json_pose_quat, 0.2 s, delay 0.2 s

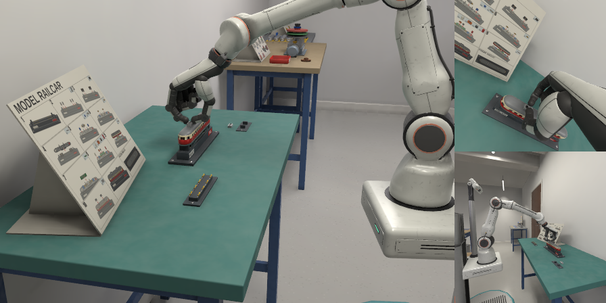R 674 -141 87, 0 -1 -100, 98 -20 1, 0, tips 25 51 155, 27 79 157, 9 64 90, -14 61 81, -31 59 73. Base. Camera 486 1193 485, 6 -94 -34, -100 -6 0
{"arm": {"position": [0.674, -0.141, 0.087], "rotation": [0.004, 0.776, 0.631, 0.000], "gripper": 0.000, "thumb": [0.025, 0.051, 0.155], "index": [0.027, 0.079, 0.157], "middle": [0.009, 0.064, 0.090], "ring": [-0.014, 0.061, 0.081], "little": [-0.031, 0.059, 0.073]}, "base": [0.000, 0.000, 0.000]}

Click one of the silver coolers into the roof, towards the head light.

{"arm": {"position": [0.670, -0.141, 0.073], "rotation": [0.002, 0.776, 0.631, -0.001], "thumb": [0.028, 0.075, 0.142], "index": [0.030, 0.057, 0.143], "ring": [-0.015, 0.061, 0.080], "little": [-0.031, 0.060, 0.073]}}
